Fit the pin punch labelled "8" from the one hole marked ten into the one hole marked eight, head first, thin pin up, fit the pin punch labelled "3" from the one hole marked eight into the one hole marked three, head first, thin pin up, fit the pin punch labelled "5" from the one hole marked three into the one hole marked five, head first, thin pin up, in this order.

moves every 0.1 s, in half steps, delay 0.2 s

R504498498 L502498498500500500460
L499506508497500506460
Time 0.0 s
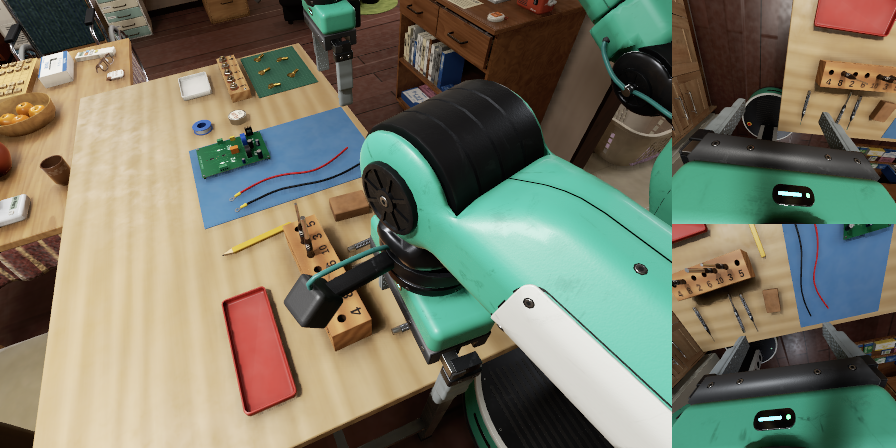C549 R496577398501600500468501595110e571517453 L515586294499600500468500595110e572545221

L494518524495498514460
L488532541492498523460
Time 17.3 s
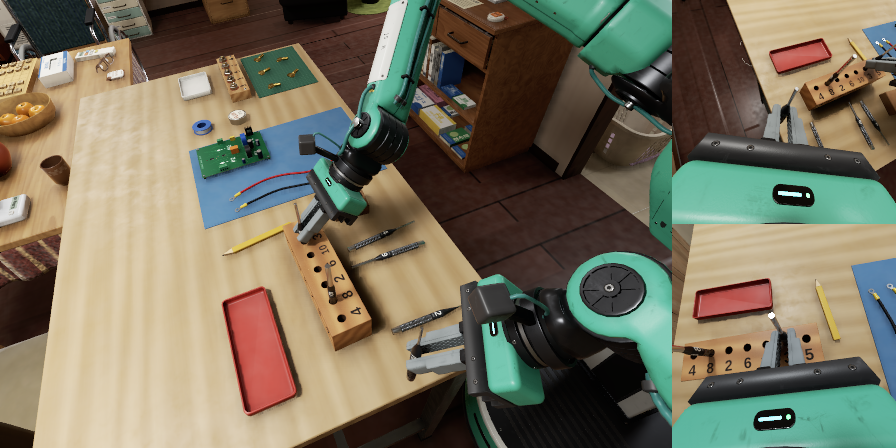C549 R476623356436571471460501592011e546536443 L516605295430571510514500599011e584540206

R502432498502500502500 L484498543
R502436502 L470498570
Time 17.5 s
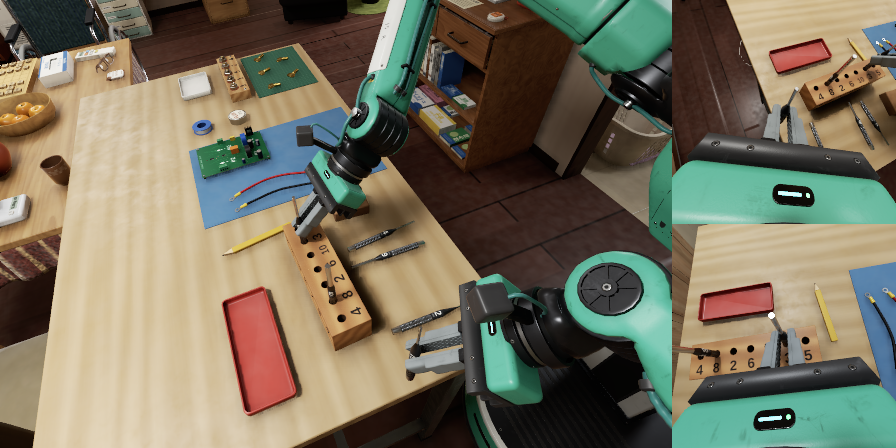C549 R476618356436571471460501592011e548533443 L516605296430571510514500599011e584540206

R499444510 L460498591
R498462528 L457500603
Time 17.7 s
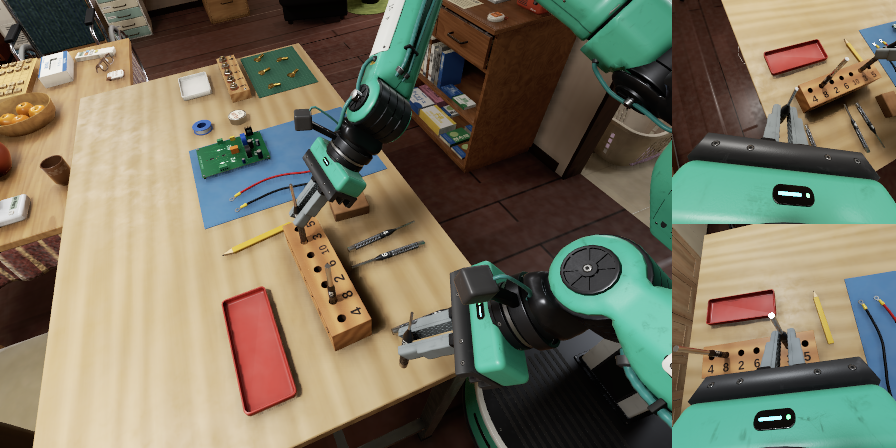C549 R476611356435571472460500592011e550529443 L514606301430571510514500599011e581540210

R495482552 L456500607
R493494578 L454498606
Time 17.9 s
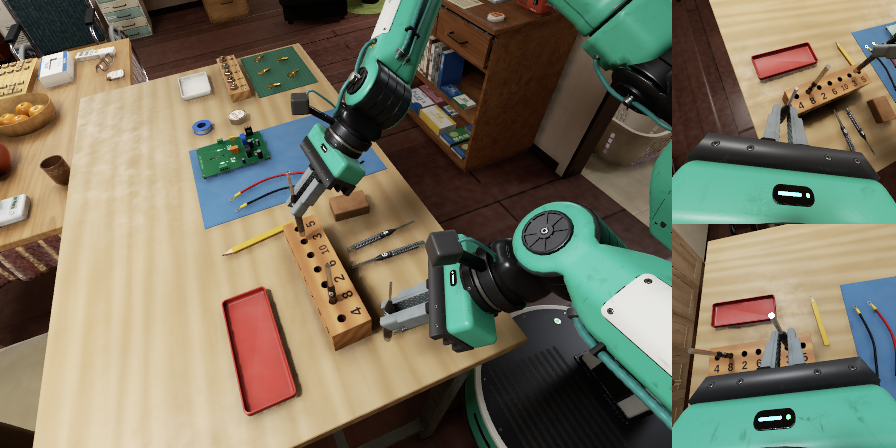C549 R476606357435571472460500592011e553525444 L509606311430571510514500599011e575540218

R489496597 L454498606e460512607
R488496607e554534565 L449498602
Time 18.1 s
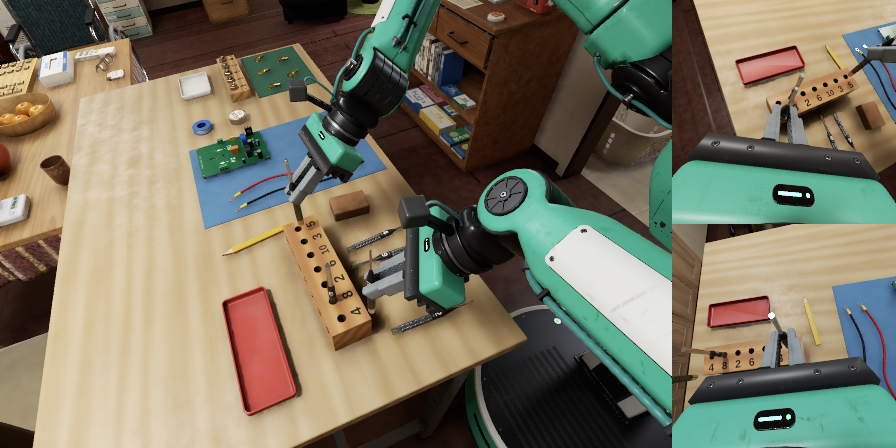C549 R475606364436571471460500591011e557525447 L504606322430571510514500599011e570541229

R488496607e555536561 L441496595
R492496594e546532546 L434496585
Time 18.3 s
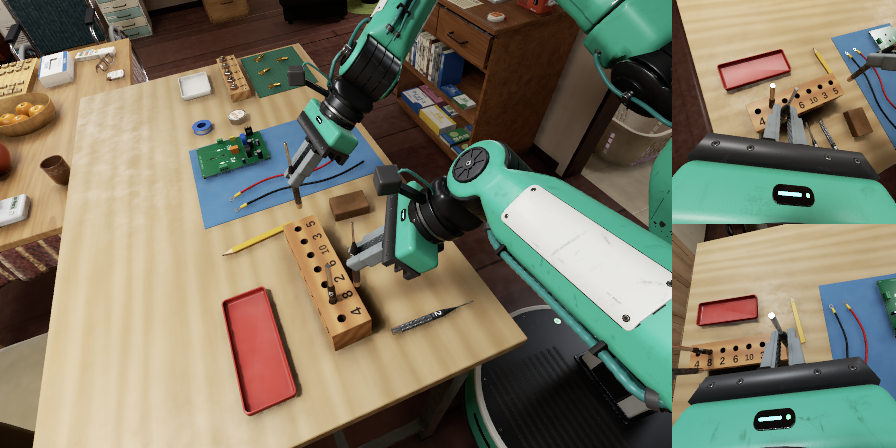C549 R474606375436571471459500591011e562528454 L499606334430571510514500599011e566543240

R493496576502502502500e537524533 L431496574
R495496554 L436498561
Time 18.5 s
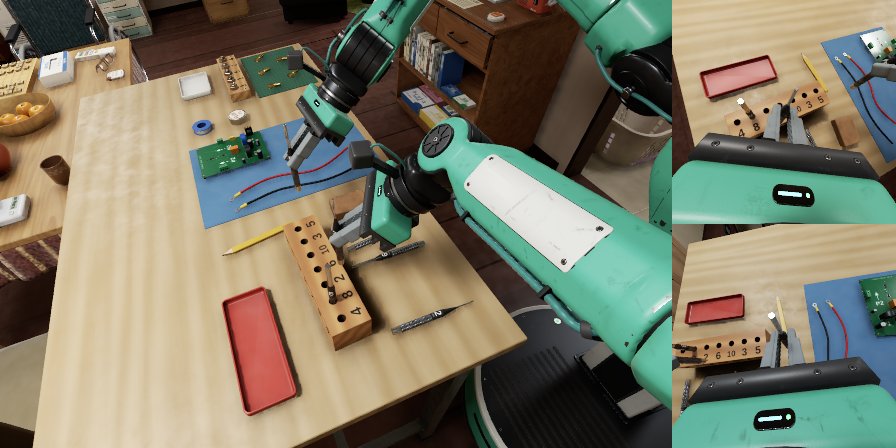C549 R473606386436571471459501591011e569532461 L492606344430571510514500599011e563544251

R497496536 L448500546
R500496518 L463508527
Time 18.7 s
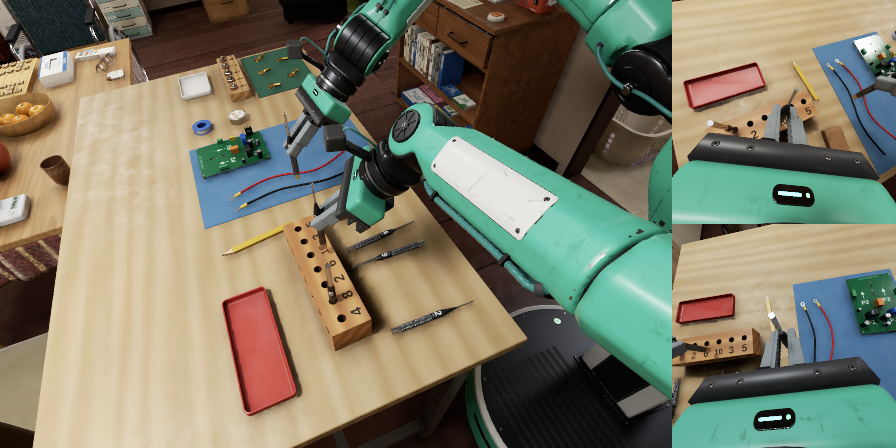C549 R472606393435571471460500591011e573535465 L485606351431571510514500599011e561547261

L477514512
L490510501
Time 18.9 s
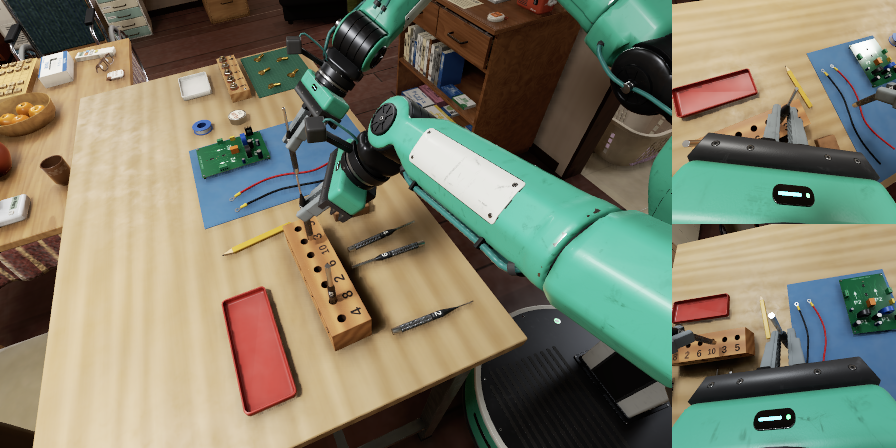C549 R471606396435571471460500592011e575536467 L479607356430571510514500599011e560550268

hold
hold
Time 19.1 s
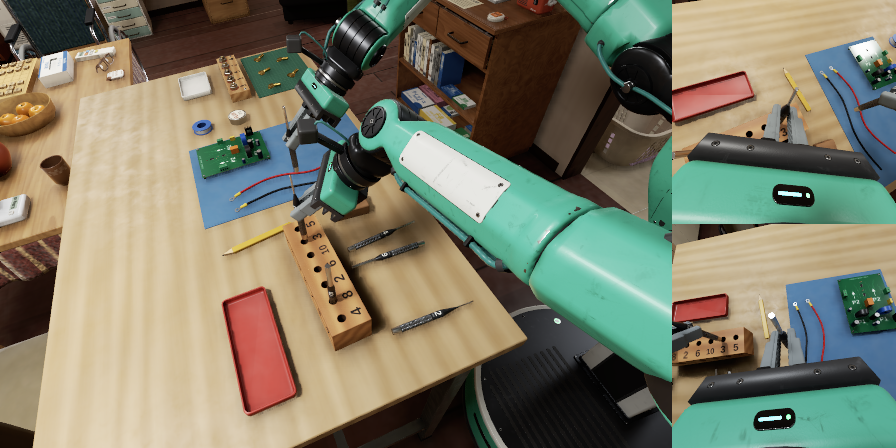C549 R471605397435571472460500592011e576536467 L477609357430571510514500599011e560552271

hold
hold
hold
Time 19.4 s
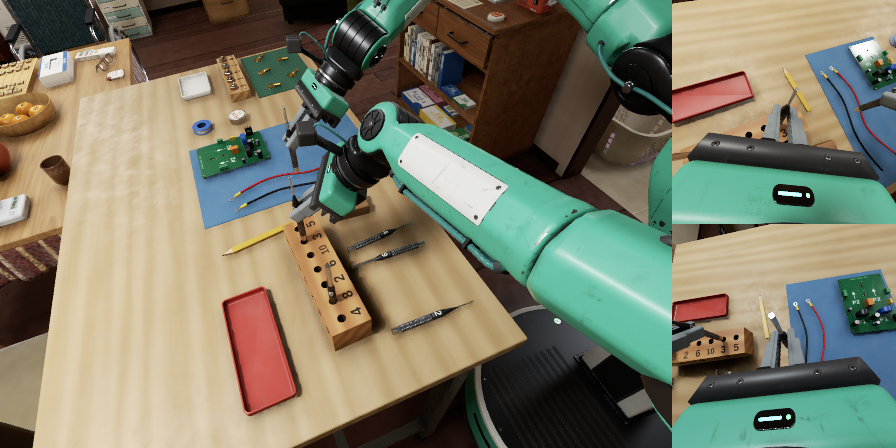C549 R471605397435571472460500592011e576536467 L477609357430571510515500599011e560553271

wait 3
L502502496
L502508496
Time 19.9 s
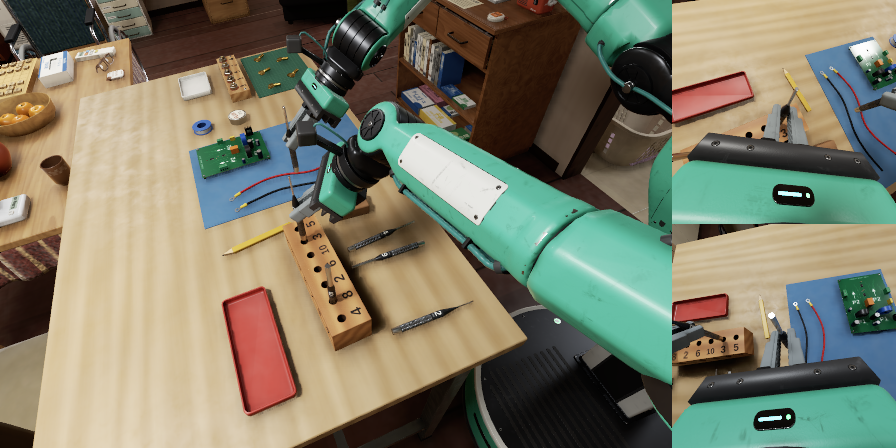C549 R471605397435571472460500592011e576536467 L477609357430571510514500599011e560553271

L502512498
L502512498
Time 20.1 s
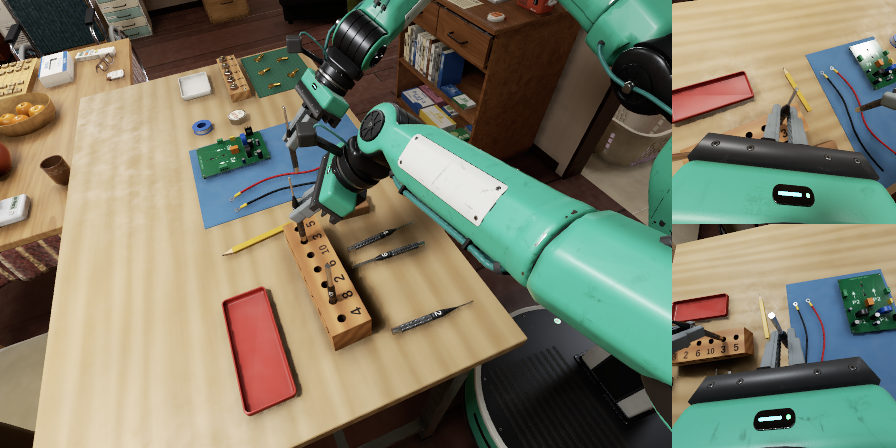C549 R471605397435571472460500592011e576536467 L477610357430571510514500599011e560553271

R504496498 L504516498
L504522498
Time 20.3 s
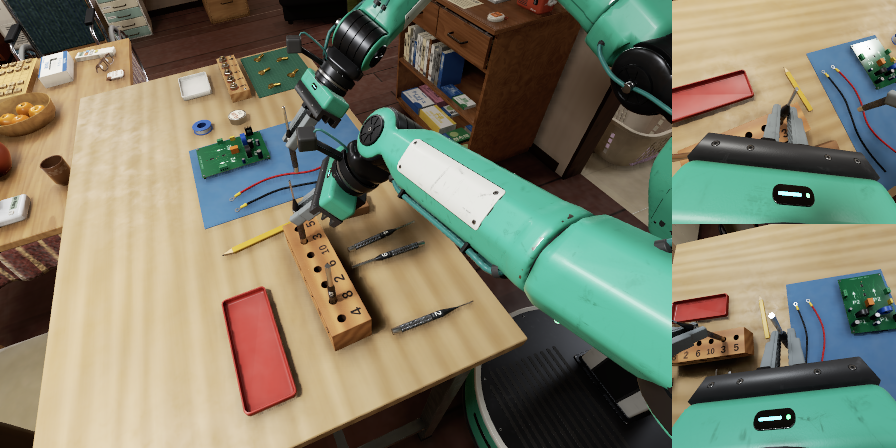C549 R471606396435571472460500592011e576536467 L477611357430571510514500599011e560554271

L504528498
L502532498
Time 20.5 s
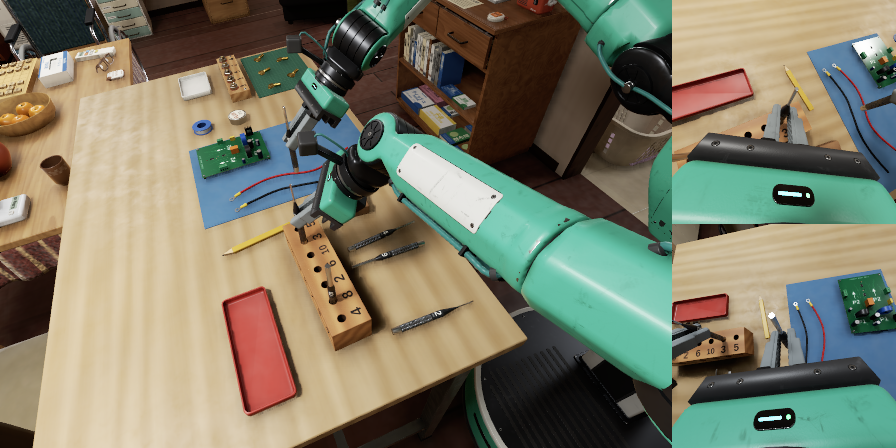C549 R471605396435571472460500592011e576536467 L477613357430571510514500599011e559555271

L502532498
L504530498
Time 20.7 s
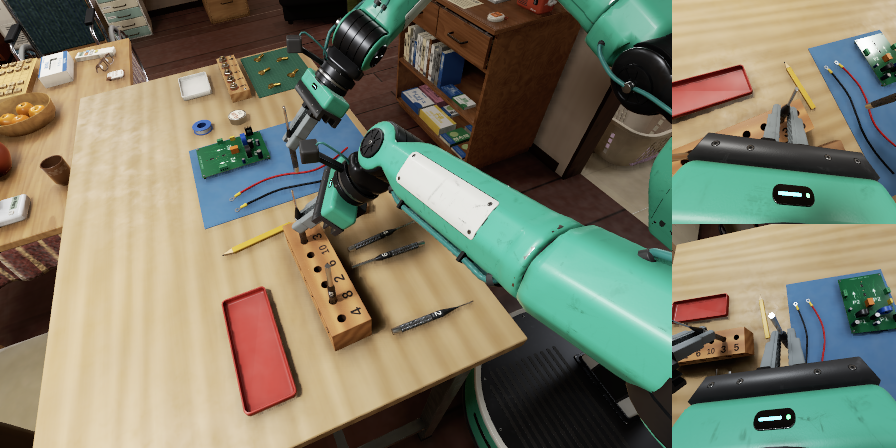C549 R471605396435571472460500592011e576536467 L477617357430571510514500599011e559556271

L504522498
L504514498
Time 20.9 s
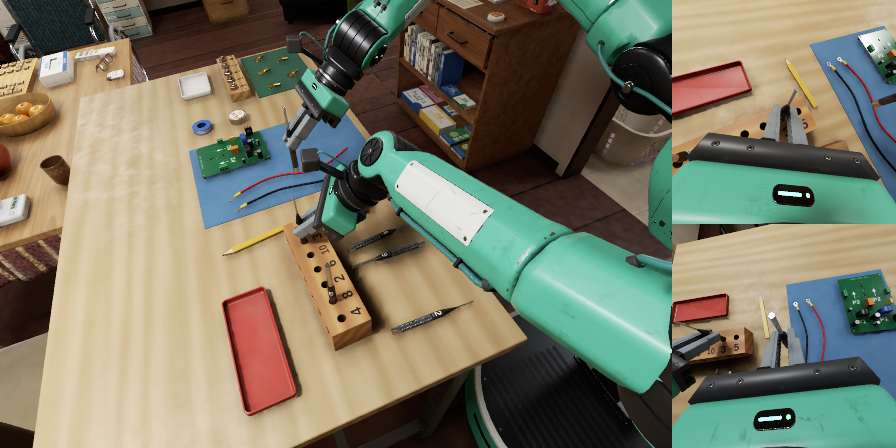C549 R471605396435571472460500592011e576536467 L477621357430571510514500599011e559558272

L504506498
L504502498
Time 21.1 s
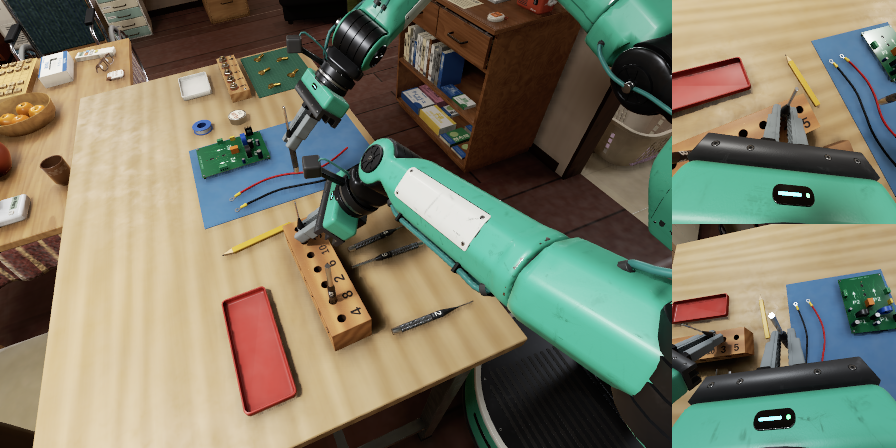C549 R471605396435571472460500592011e576536467 L477623357430571510514500599011e559560272

hold
hold
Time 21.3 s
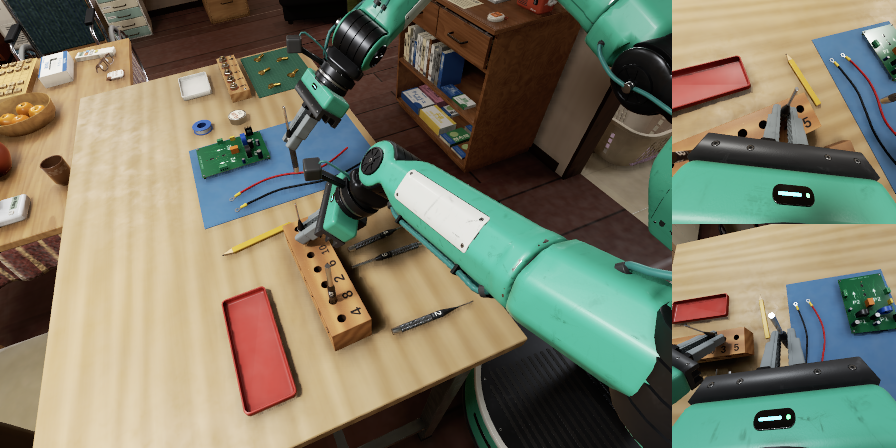C549 R471605396435571472460500592011e576536467 L477624357430571510514500599011e559560272

L502500498500500500510
hold
hold
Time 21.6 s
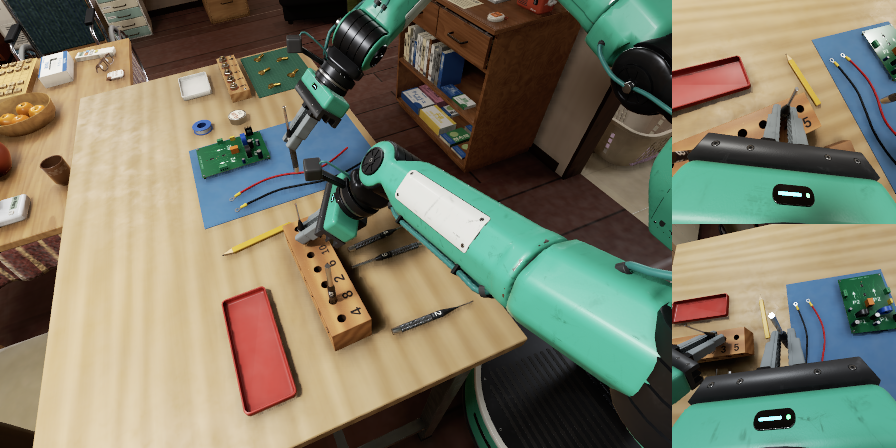C549 R471605396435571472460500592011e576536467 L477624357430571510514500599011e559560272

hold
L512490499
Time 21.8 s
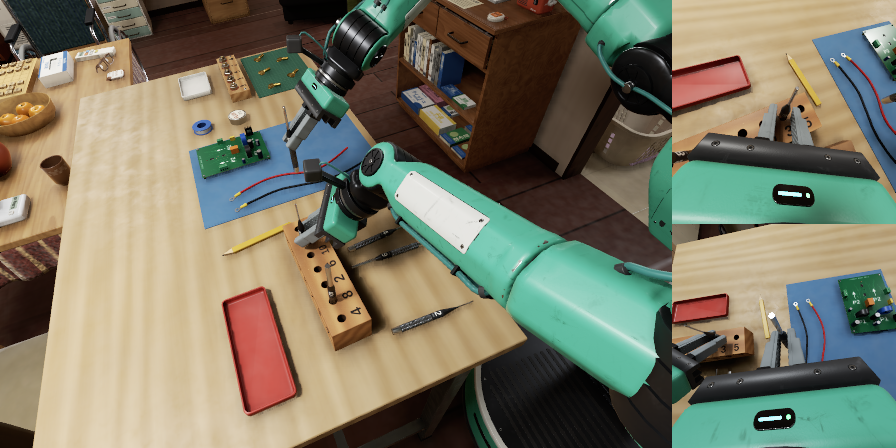C549 R471605396435571472460500592011e576536467 L477624357430571510514500599021e559561272

L526480496
L541468492
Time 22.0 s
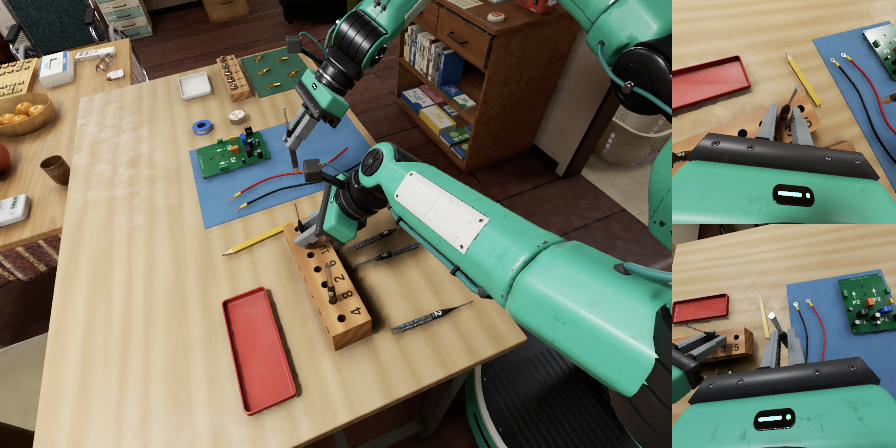C549 R471605396435571472460500592011e576536467 L477624357430571510514500599021e559561272

L551460490
R505496486 L556454485
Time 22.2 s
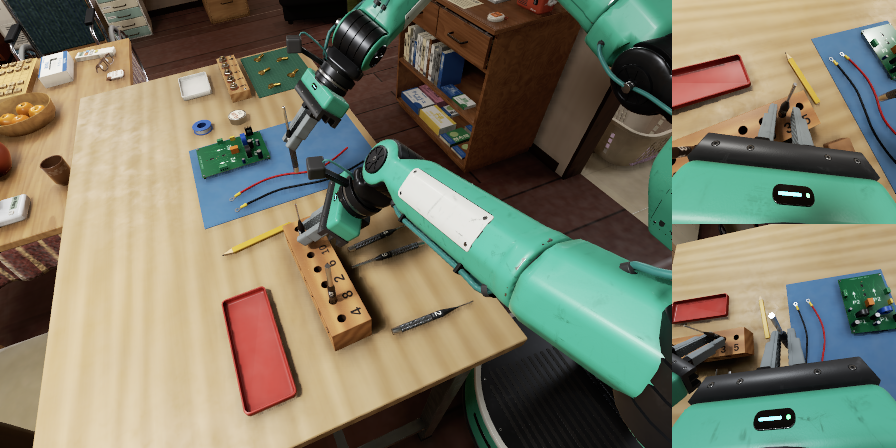C549 R471605396435571472460500592011e576536467 L479623357430571510515500599021e559559271

R507498466 L556450477
R509498441 L553442465500500500529
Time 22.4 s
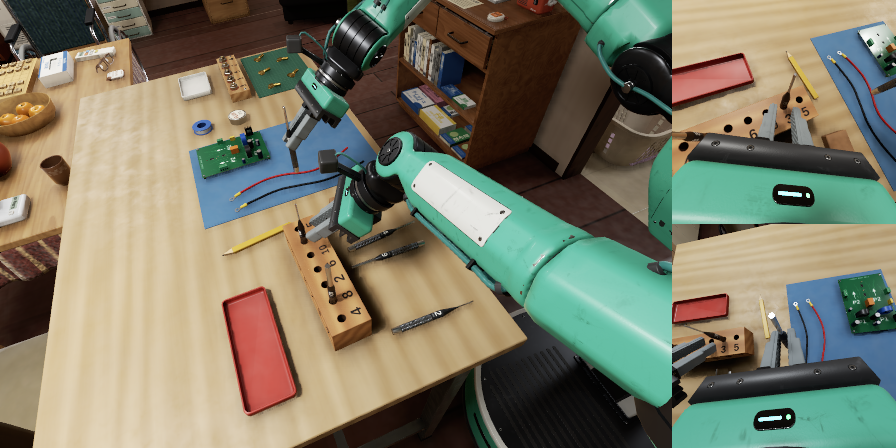C549 R471605396435571472460500592011e576536467 L484619356430571510514500599021e559555268

R511498417 L552436452
R513498403 L551432444
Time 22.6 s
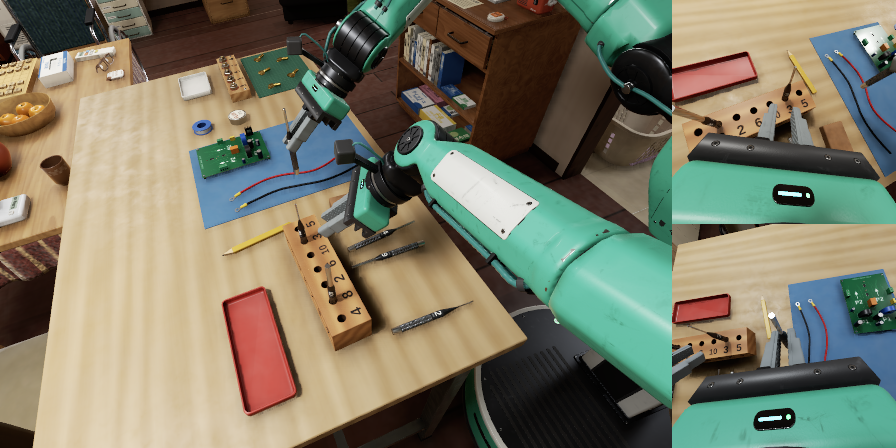C549 R472605394435571472460500592011e574535466 L490614354430570510515500599021e560550264

R513498401 L549434442
R512500411498498500500 L545440450
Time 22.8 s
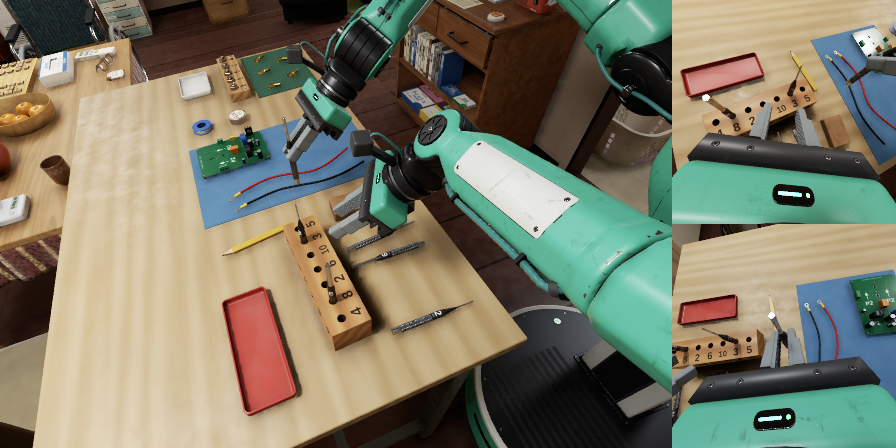C549 R472605386435571472460500592011e569532462 L495607349430570511515500599046e562545258

R511504427 L538450459
R504508450 L531460469
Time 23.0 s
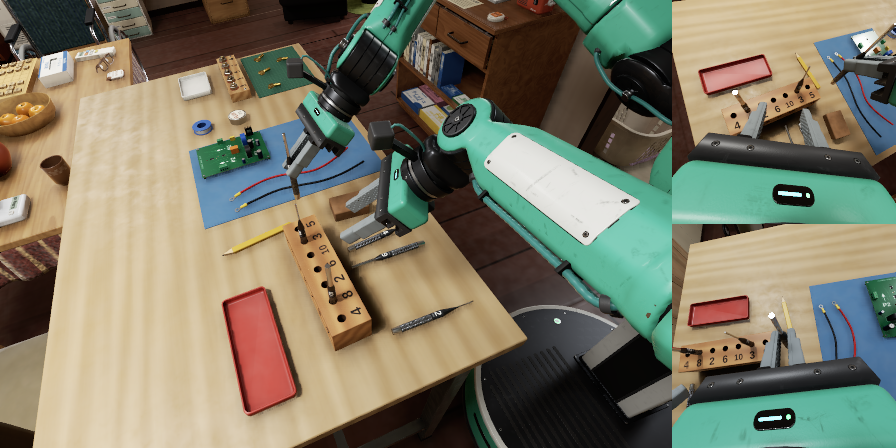C549 R473606375435571472460499592011e563530456 L500601343430570511515500599050e564540251

R498514472 L522472478
R497514486 L513482485
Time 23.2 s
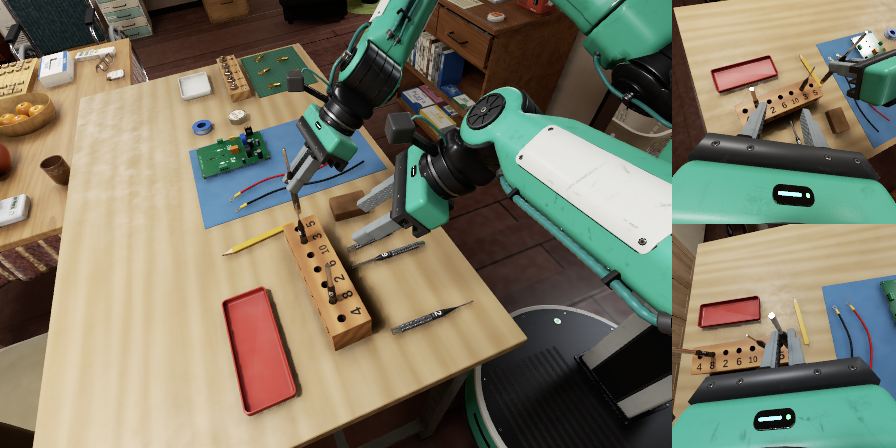C549 R474606367435571472460500592011e559528451 L504595339430570511515500599050e567536246

hold
hold
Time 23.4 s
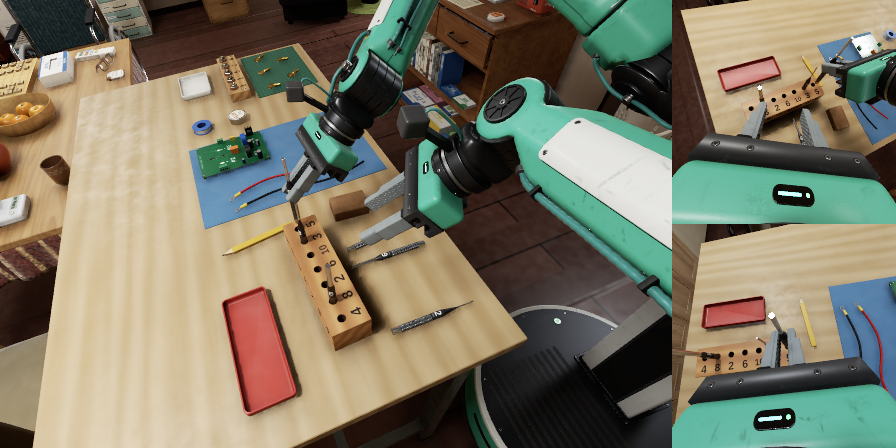C549 R474608364435571472460500592011e556528449 L506592336430570511515500599050e568534243

hold
hold
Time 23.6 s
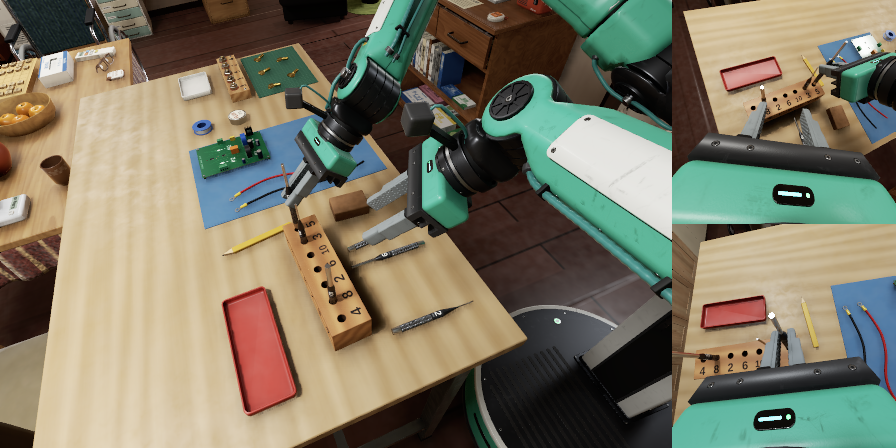C549 R473609363435571471460500592011e555529448 L507592336430570510515500599050e569533242

hold
hold
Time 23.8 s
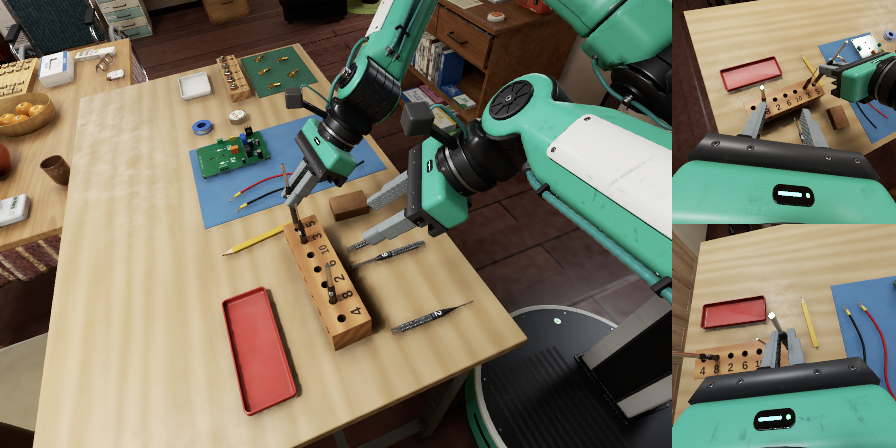C549 R473609363435571471460500591011e555529448 L507592336430570510515500599050e569533242

hold
L504498500
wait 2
R502498498
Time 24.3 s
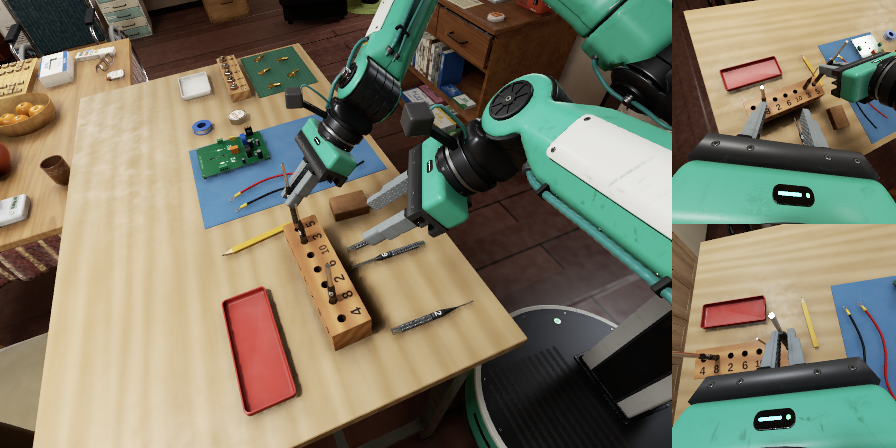C549 R473609363435571471460500591011e555529448 L507592336430571510515500599050e569533242

L502498498
R502504498
R502510500
R502512500
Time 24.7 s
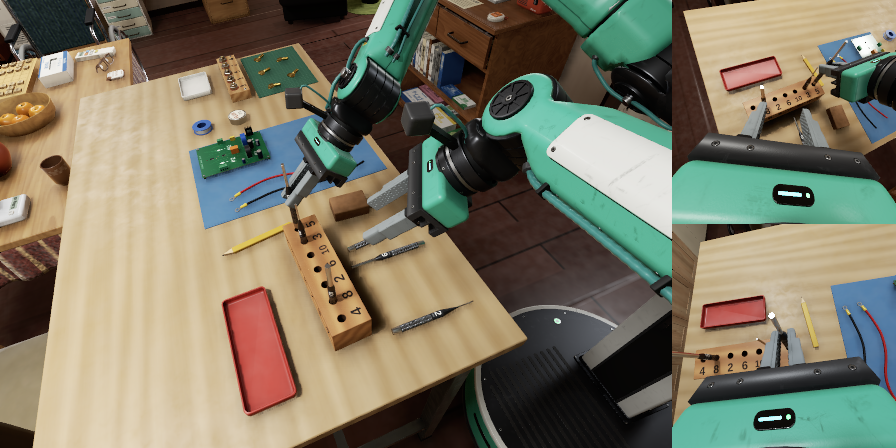C549 R473609363435571471460500592011e555529448 L507592336430570510515500599050e569533242

R502512500
R504516498
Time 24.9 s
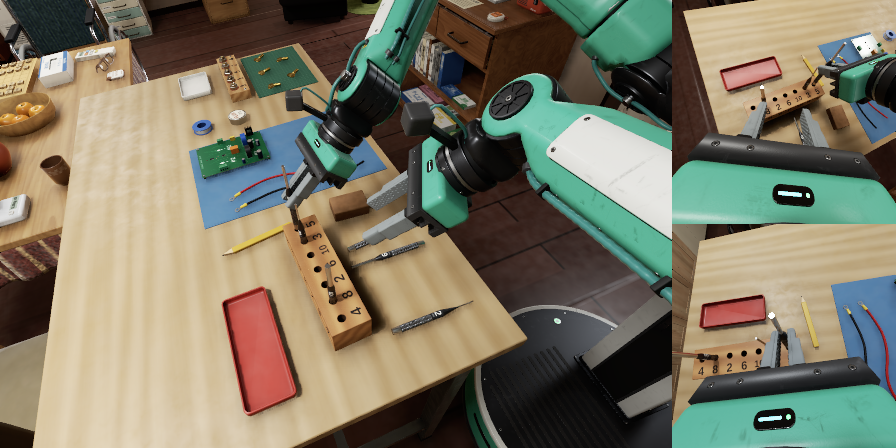C549 R473610363435571471460500592011e554529448 L507592336430570510515500599050e569533242

R504522498
R504528498
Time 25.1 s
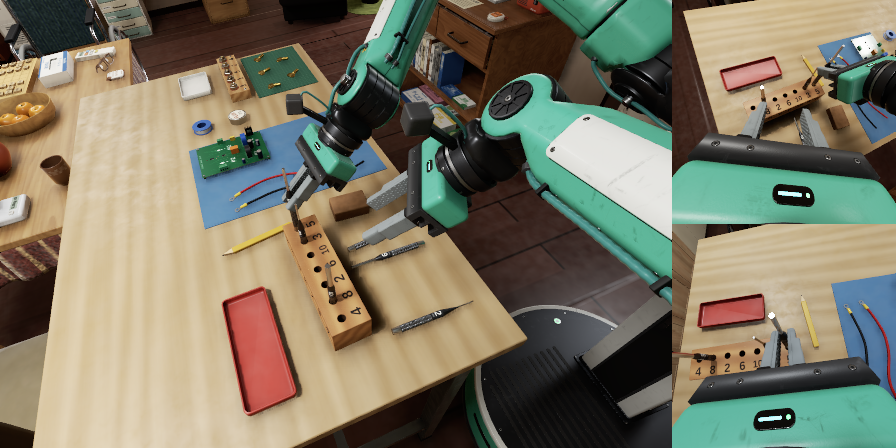C549 R473612363435571471460500592011e554530448 L507592336430571510515500599050e569533242

R502532498
R502532498
